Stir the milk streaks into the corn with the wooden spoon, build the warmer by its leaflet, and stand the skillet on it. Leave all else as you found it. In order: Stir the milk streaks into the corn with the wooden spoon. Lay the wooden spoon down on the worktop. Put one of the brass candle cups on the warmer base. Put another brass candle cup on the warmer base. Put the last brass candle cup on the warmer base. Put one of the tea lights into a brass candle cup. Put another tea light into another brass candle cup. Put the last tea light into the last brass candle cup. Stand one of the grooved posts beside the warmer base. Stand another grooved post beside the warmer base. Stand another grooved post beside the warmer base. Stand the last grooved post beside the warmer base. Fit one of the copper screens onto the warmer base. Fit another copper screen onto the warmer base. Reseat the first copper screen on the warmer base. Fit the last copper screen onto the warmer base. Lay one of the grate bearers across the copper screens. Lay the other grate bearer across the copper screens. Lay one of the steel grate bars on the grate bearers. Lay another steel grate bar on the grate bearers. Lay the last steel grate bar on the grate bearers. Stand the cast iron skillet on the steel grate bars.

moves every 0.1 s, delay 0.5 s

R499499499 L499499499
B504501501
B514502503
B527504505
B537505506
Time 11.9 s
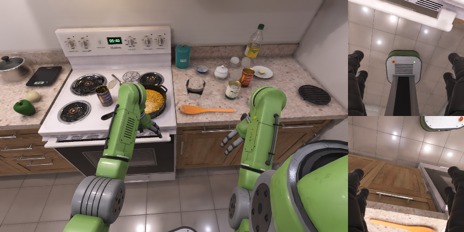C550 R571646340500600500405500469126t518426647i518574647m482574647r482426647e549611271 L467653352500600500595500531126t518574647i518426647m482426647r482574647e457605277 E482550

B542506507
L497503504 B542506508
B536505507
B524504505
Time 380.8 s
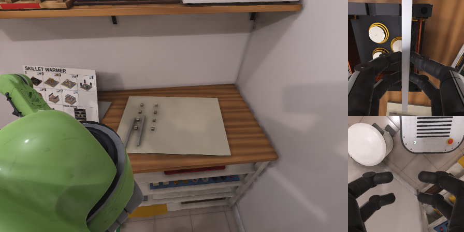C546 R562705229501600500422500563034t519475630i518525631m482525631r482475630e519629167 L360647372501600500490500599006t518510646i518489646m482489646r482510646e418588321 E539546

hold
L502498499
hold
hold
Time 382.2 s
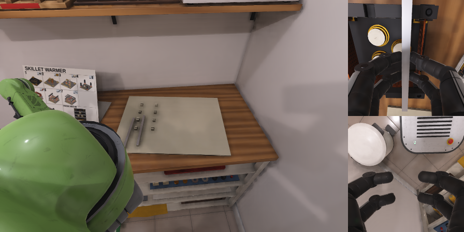C546 R562705229501600500422500563034t519475630i518525631m482525631r482475630e519629166 L360650372500600500490500599006t518510646i518489646m482489646r482510646e418590320 E539546

hold
hold
L502499499t500484492i500524487m500523488r500477488
Lt500495498i500509497m500508497r500492497
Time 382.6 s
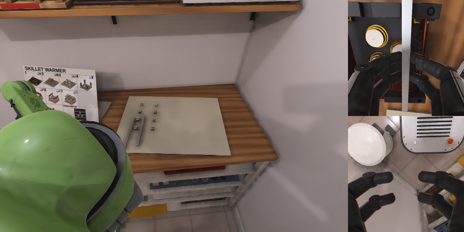C546 R562705229501600500422500563034t519475630i518525631m482525631r482475630e519629166 L360653372500600500490500599006t518510646i518489646m482489646r482511646e418591320 E539546

Lt500501500i500499500m500499500r500501500
Lt500501500i500499500m500499500r500501500
Lt500501500i500498500m500498500r500501500
Lt500502500i500498500m500498500r500501500
Lt500503500i500497500m500497500r500503500
Lt500503499r500503499
Li500499500m500499500r500502500
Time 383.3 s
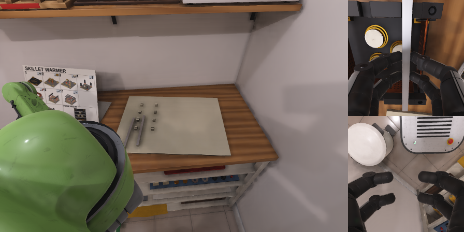C546 R562705229501600500422500563034t519475630i518525631m482525631r482475630e519629167 L360653372500600500490500599010t518513647i518486646m482487646r482513646e418591321 E539546

Lt500501500i500499500m500499500r500502500
Lm500499500
Lt500501500i500499500
Lt500501500
hold
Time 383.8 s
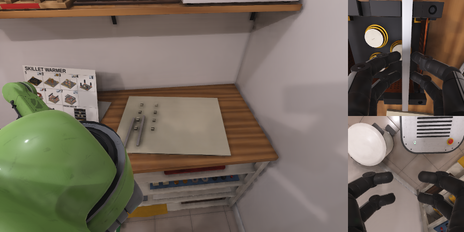C546 R562705229501600500422500563034t519475630i518525631m482525631r482475630e519629167 L360654372500600500490500599017t518516646i518484646m482484646r482516646e418592321 E539546

Lm500499500
L501497500t500502500i500498500m500498500r500502500
L502488500500499500500
L505480499500498500500
L515480499500493501500
L528486499500487500500
L542493499500480500500
L551497499500475500500
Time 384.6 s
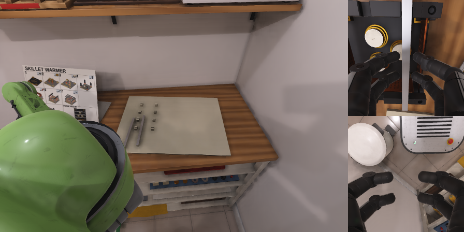C546 R562705229501600500422500563034t519475630i518525631m482525631r482475630e519629166 L360652372500600500489500599021t518519646i518482646m482482646r482518646e418591321 E539546

L556500500499473499500
L556501500499472499500
L555501500499472499500
L555500499499472499500
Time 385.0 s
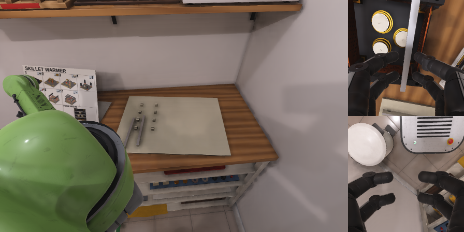C546 R562705229501600500422500563034t519475630i518525631m482525631r482475630e519629167 L371646372499600501471499596022t518519646i518481646m482481646r482519646e426594318 E539546

Re500500500 L556500499499472499500e529506488
L556501499500472499500e529502488
Re500499500 L556504499500472499500e527501487
L554508500500473498500e524506488
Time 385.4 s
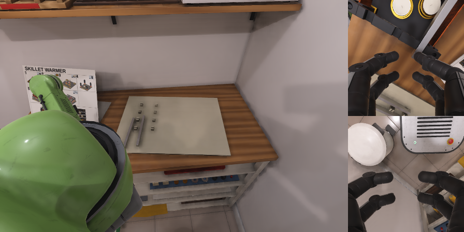C546 R561705229501600500422500563034t519475630i518525631m482525631r482475630e519629166 L394646372499600501435499576022t518519646i518481646m482481646r482519646e440603313 E539546

L551518499499475498500
L545525499499477499500
L534526499500483499500
L522522500500489499500
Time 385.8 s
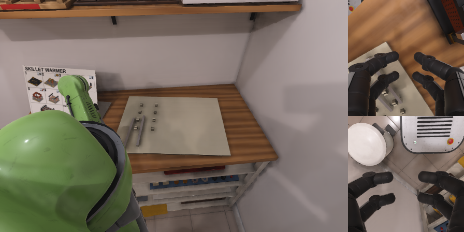C546 R561705229501600500422500563034t519475630i518525631m482525631r482475630e519629166 L418647372498600501410498543022t518519646i518481646m482481646r482519646e453606307 E539546

L511512499
hold
L501500499
L500500499500500500500
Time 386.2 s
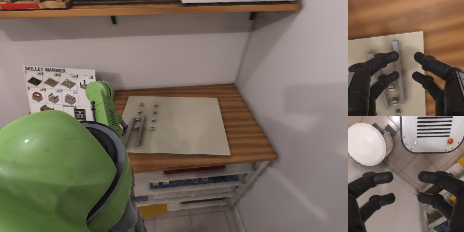C546 R561705229501600500422500563034t519475630i518525631m482525631r482475630e518629166 L436655372499600500401499512022t518519646i518481646m482481646r482519646e461614302 E539546

hold
hold
hold
hold
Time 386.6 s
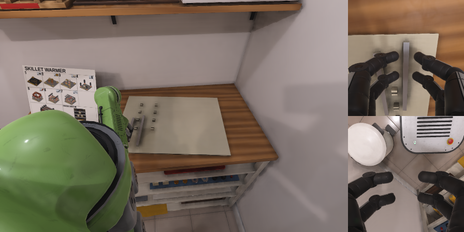C546 R561705229501600500422500563034t519475630i518525631m482525631r482475630e518629166 L439658372500600500400500507022t518519646i518481646m482481646r482519646e462617302 E539546

L500500500
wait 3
L501505512
L502512524
L503515529
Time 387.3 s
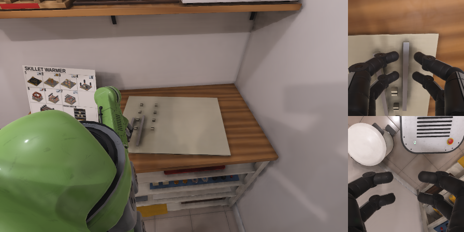C546 R561705229501600500422500563034t519475630i518525631m482525631r482475630e518629166 L439659372500600500400500507022t518519646i518481646m482481646r482519646e462617302 E539546

L503516528501499500500
L503517520
L502518509
L501512502
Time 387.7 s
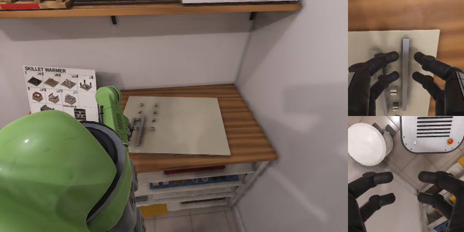C546 R561705230501600500422500563034t519475630i518525631m482525631r482475630e518629167 L439661378500600499400500508022t518519646i518481646m482481646r482519646e461618307 E539546

L501505500
hold
L500500499
hold
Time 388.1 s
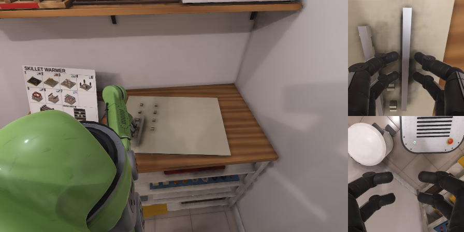C546 R561705229501600500422500563034t519475630i518525631m482525631r482475630e518629166 L440669386500600499400500507022t518519646i518481646m482481646r482519646e460620313 E539546

Lt500498500i500502500m500502500r500498500
Lt500496500i500504500m500504500r500496500
Lr500496500
Lt500496500i500504500m500504500r500496500
Lt500496500i500504500m500504500r500496500
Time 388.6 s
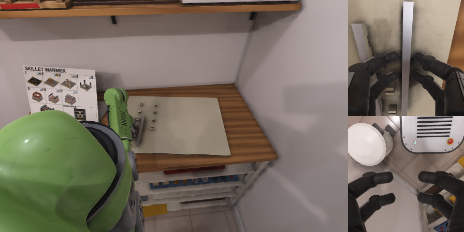C546 R561705229501600500422500563034t519475630i518525631m482525631r482475630e518629166 L440670386500600500400500507022t518519646i518481646m482481646r482519646e460621313 E539546

Li500504500m500504500r500496500
Lt500496500i500504500m500504500r500496500
Lt500501500i500502500m500499500r500498500
Lt500493497i500511495m500512495r500489495
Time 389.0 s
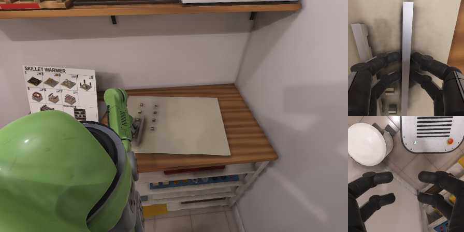C546 R561705229501600500422500563034t519475630i518525631m482525631r482475630e518629166 L440670386500600500400500507015t518515646i518485646m482485646r482515646e460621313 E539546

Lt500485492i500523488m500523488r500477488
Lt500478489i500531482m500531482r500469482
Li500529483m500530483
Lt500480490
L501494499r500471484
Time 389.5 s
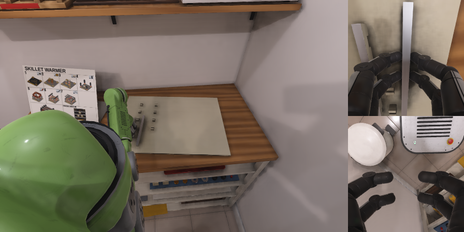C546 R561705229501600500422500563034t519475630i518525631m482525631r482475630e518629166 L440670386500600500400500507009t518513646i518488646m482487646r482512647e460621313 E539546

L501489499
L500483499
L500482499
L500486499
hold
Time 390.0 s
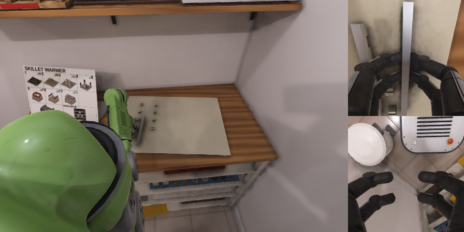C546 R561705229501600500422500563034t519475630i518525631m482525631r482475630e519629166 L440670386500600500400500507006t518511645i518489645m482489646r482510646e460620313 E539546

hold
hold
L494484496500496500500
L485469491500490500500
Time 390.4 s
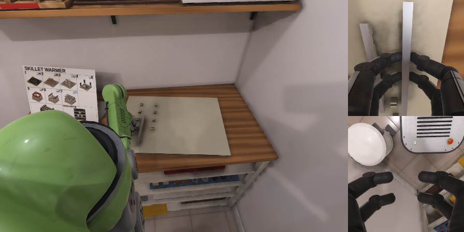C546 R561705229501600500422500563034t519475630i518525631m482525631r482475630e518629166 L440664386500600500400500507006t518511645i518489645m482489646r482510646e460618313 E539546

L475462485501482500500
Re500499500 L466463480500476500500e487477493
Re499499500 L458468477500472499500e485473492
Re500500501 L454475475500469499500e483475490
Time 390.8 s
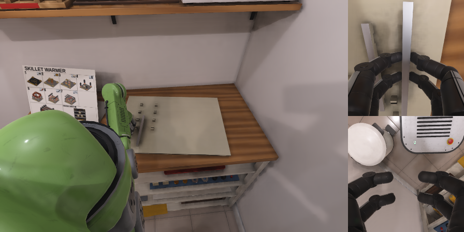C546 R561705229501600500422500563034t519475630i518525631m482525631r482475630e518629166 L439662385500600500400500504006t518511645i518489645m482489646r482510646e460617313 E539546

L452485474500467500500e483485492
L451493473499466501500e482494493
L450498473499466500500e481495494
L450499473500466500500e479496495
